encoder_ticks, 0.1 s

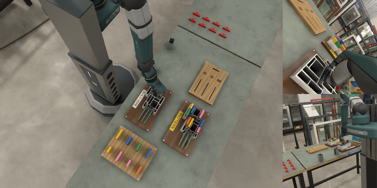R joints 108 58 114 -28 -21, -89 -480 933, -21 5 -98, -2 -100 -4, 9, tips 15 29 124, 16 61 125, 7 45 63. Torso joints 862. Base. Camera -451 -589 1960, 29 17 -94, 54 -84 2
3272,2713,3341,1725,1812,9,15,29,124,16,61,125,7,45,63,862,0,0,2048

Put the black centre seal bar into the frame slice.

3271,2721,3336,1723,1812,0,16,42,121,18,49,121,7,45,62,862,0,0,2048
